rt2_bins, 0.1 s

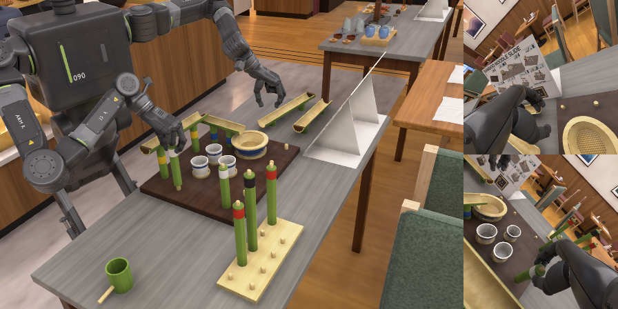R 302 90 177, 0 0 -100, 85 52 0, 18, tips 14 29 124, 24 61 126, 6 63 125, -10 43 56, -22 41 51. L 344 472 190, 0 0 -100, -75 -66 0, 37, tips 15 -21 124, 23 -73 125, 6 -73 126, -10 -40 66, -21 -39 60. Base. Camera 1198 -459 801, -63 55 -54, 69 72 -6

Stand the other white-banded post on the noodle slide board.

0 128 128 126 128 128 128 246 128 128 128 128 128 128 128 128 128 128 128 128 128 128 128 128 128 128 128 128 128 156 128 128 128 128 128 128 128 128 128 128 128 128 128 128 128 128 128 128
